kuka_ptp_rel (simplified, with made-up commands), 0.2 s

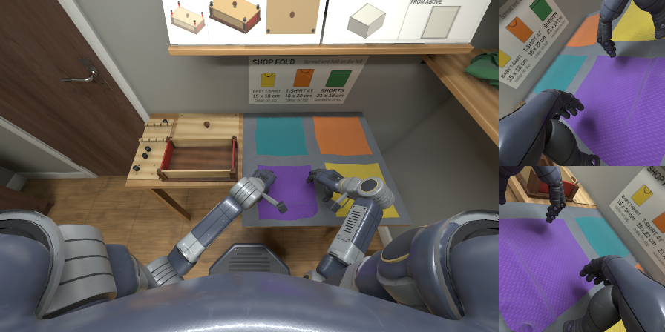R joints 54 -9 -19 107 32 -83 -65, 369 -265 66, 1 1 -100, 87 49 2, 76, tips 15 1 124, 22 93 126, 4 92 126, -13 93 121, -28 93 107. L joints -56 1 10 99 -11 -62 17, 369 -64 67, 2 -2 -100, -86 51 -3, 76, tips 14 -1 124, 21 -93 126, 4 -92 126, -13 -93 122, -28 -93 108. Torso joints 660. Base. Head 0 60. Camera 98 -1 724, 50 0 -87, 0 -100 0

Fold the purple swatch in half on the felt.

R: PTP_REL {A1 -1.64, A2 4.44, A3 -1.76, A4 -2.52, A5 0.57, A6 -0.59, A7 1.59}
R: GRIP(75.9)
R: SET_index({index_x -1.1, index_y -0.4, index_z -0.8})
L: PTP_REL {A1 2.48, A2 2.53, A3 1.84, A4 -1.43, A5 4.59, A6 -0.22, A7 -8.24}
L: GRIP(76.3)
L: SET_thumb({thumb_x 0.9, thumb_y 0.0, thumb_z 0.0})
